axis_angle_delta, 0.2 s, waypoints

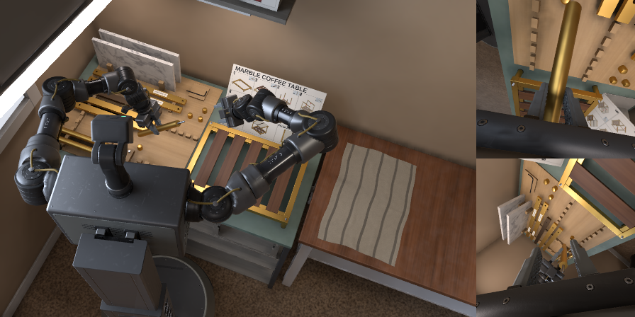R 543 -214 367, 36 51 -78, -72 -37 -58, 46. L 541 36 208, -8 -34 -94, 97 -24 0, 25. Base. Camera -477 -314 1849, 49 1 -87, 11 -99 5

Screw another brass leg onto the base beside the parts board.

right position: -1.6 5.1 -0.6; rotation: -0.14 -0.35 0.93 20.5
left position: -0.6 -3.0 1.0; rotation: -0.98 0.21 0.00 4.3; gripper: 0.0
base: 0.0 0.0 0.0
